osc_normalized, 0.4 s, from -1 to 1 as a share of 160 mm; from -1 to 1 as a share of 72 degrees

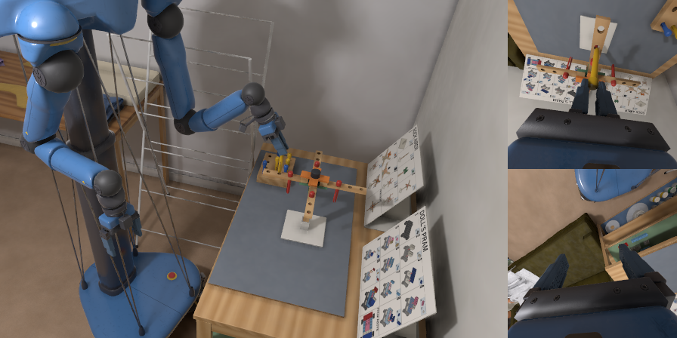R 225 -236 973, 14 -2 -99, 14 99 0, 94. L 520 249 1145, 51 13 -85, -25 97 0, 18. Base. Camera 927 -877 2004, -32 71 -63, 88 46 7

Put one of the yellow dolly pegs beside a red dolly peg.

[0.000, 0.000, 0.000, 0.000, 0.000, 0.000, -1.00, -0.004, -0.003, -0.070, 0.000, 0.000, 0.000, 1.00, 0.000, 0.000, 0.000]
